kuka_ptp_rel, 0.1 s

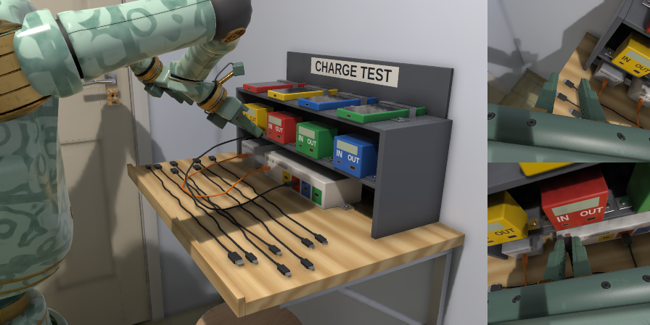R joints 116 1 -117 97 -154 85 87, 580 37 126, 77 -1 -64, -1 -100 0, 11. L joints 103 54 -94 141 85 -126 -33, 486 247 178, 73 26 -64, 34 -94 0, 30. Torso joints 277. Base. Camera 101 -855 372, 43 85 -30, 89 -45 -1

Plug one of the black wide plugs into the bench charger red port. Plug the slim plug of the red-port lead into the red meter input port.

R: PTP_REL {A1 -0.27, A2 0.04, A3 -0.13, A4 -0.84, A5 -0.25, A6 -0.83, A7 -0.56}
R: GRIP(0.0)
